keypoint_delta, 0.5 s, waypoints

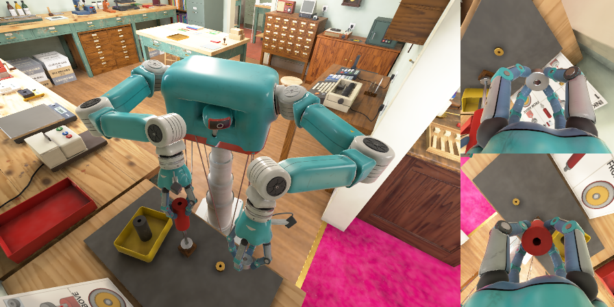R -109 488 319, 11 92 -38, -87 27 41, 35, tips 0 -23 123, 23 0 122, 0 26 123, -25 0 123. L 57 510 205, -15 92 -37, 83 -8 -55, 31, tips 0 23 122, 22 0 123, 0 -22 123, -22 0 123. Base. Camera 1595, 3 67 74, 100 -5 0

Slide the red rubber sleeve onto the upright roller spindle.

R500581499486505506511497494t500514494i483501493m497478490r522501490 L500500500488501508512498492t500490496i481496491m501521490r519496491 B500500500
